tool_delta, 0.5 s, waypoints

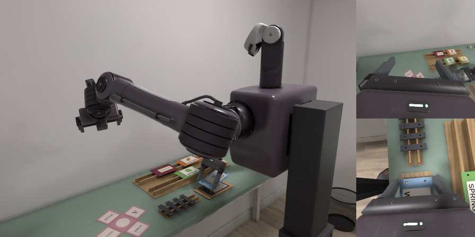R 116 594 1072, -39 86 -32, -63 0 78, 89. L -273 228 823, -26 56 79, 93 -8 36, 110. Base. Camera 648, -1 25 97, 100 3 0

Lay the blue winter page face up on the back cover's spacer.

R493500508500500500496 L500500500500500500500 B500500500
